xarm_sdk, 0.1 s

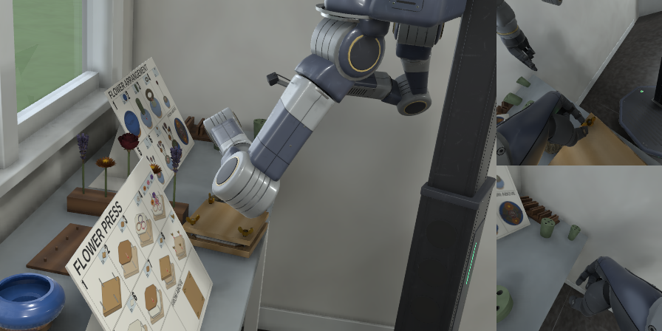R 394 -260 139, 14 7 -99, 42 -91 0, 12, tips 15 28 125, 15 66 125, 6 44 74, -10 40 66, -21 39 60. L 323 33 69, -7 1 -100, 10 99 0, 1, tips 16 -35 125, 17 -57 126, 6 -45 62, -10 -43 56, -22 -42 51. Base. Camera -340 1307 730, 44 -82 -37, -86 -51 9
right.set_servo_cartesian([394.1, -259.9, 139.0, -180.0, -8.9, 25.0])
right.set_gripper_position(105)
right.move_thumb(15.2, 27.7, 124.9)
right.move_index(15.5, 65.5, 125.4)
right.move_middle(5.9, 43.6, 74.4)
right.move_ring(-10.0, 40.1, 66.1)
right.move_little(-21.1, 38.9, 59.7)
left.set_servo_cartesian([322.9, 32.9, 68.9, 180.0, -4.0, 174.2])
left.set_gripper_position(7)
left.move_thumb(16.0, -35.3, 124.9)
left.move_index(17.4, -56.8, 126.0)
left.move_middle(6.2, -45.2, 62.4)
left.move_ring(-10.1, -43.3, 55.7)
left.move_little(-22.2, -42.1, 50.9)
base.move(0.0, 0.0, 0.0)

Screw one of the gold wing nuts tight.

right.set_servo_cartesian([394.0, -259.9, 139.0, -180.0, -8.9, 25.0])
right.set_gripper_position(100)
right.move_thumb(15.2, 27.8, 124.8)
right.move_index(15.3, 65.3, 125.3)
right.move_middle(5.7, 43.8, 74.6)
right.move_ring(-10.1, 40.0, 65.7)
right.move_little(-21.6, 39.0, 60.0)
left.set_servo_cartesian([322.5, 32.7, 69.6, 180.0, -4.0, 174.1])
left.set_gripper_position(94)
left.move_thumb(15.5, -28.8, 124.8)
left.move_index(15.5, -65.0, 125.9)
left.move_middle(6.2, -43.2, 67.0)
left.move_ring(-10.1, -40.7, 60.4)
left.move_little(-21.8, -40.5, 55.0)
base.move(-0.1, 0.1, 0.0)
